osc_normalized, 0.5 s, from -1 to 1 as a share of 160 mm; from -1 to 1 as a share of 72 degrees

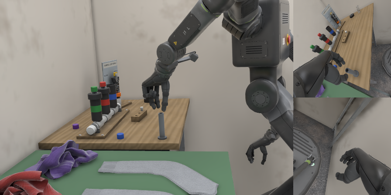R 59 -280 477, 0 0 -100, 100 0 0, 40, tips 15 20 124, 21 74 126, 4 75 125, -12 75 122, -28 77 109. L 248 393 920, 1 1 -100, -87 49 0, 32, tips 15 -24 125, 24 -71 125, 6 -71 125, -10 -40 66, -21 -39 59. Base. Camera -281 1353 1180, 51 -84 -20, -86 -51 -6

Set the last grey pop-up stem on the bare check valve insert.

[0.000, 0.000, 0.000, 0.000, 0.000, 0.000, 0.17, 0.000, 0.000, 0.000, 0.000, 0.000, 0.000, 0.000, 0.000, 0.000, 0.000, 0.000, 0.000, 0.000, 0.000, 0.000, -0.004, -0.017, -0.102, -0.007, 0.005, -0.014, 0.54, -0.001, -0.037, -0.006, 0.000, 0.030, 0.000, -0.005, 0.024, -0.003, 0.000, 0.000, 0.000, 0.000, 0.000, 0.000, 0.000, 0.000, 0.000]
